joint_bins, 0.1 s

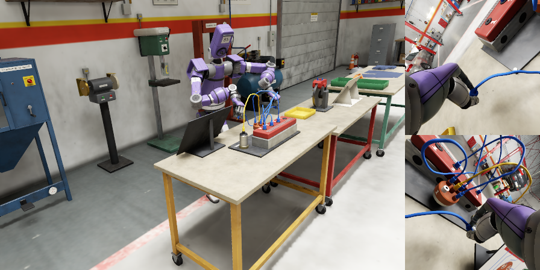R joints 66 32 -68 121 9 -103 55, 475 -111 151, 15 -34 -93, 99 7 13, 1, tips 15 35 124, 19 58 125, 6 44 67, -10 38 58. L joints 90 70 -93 126 37 -79 71, 426 304 134, -10 23 -97, -98 -19 6, 6, tips 15 -33 124, 15 -62 125, 7 -45 63, -10 -38 59. Torso joints 491. Base. Camera 2104 -1341 791, -82 46 -35, 51 86 -7

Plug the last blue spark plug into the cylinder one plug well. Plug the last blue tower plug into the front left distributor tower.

127 129 135 131 133 128 132 1 128 128 128 128 128 128 128 128 128 128 128 128 130 125 134 119 141 141 124 0 128 128 128 128 128 128 128 128 128 128 128 128 128 128 128 128
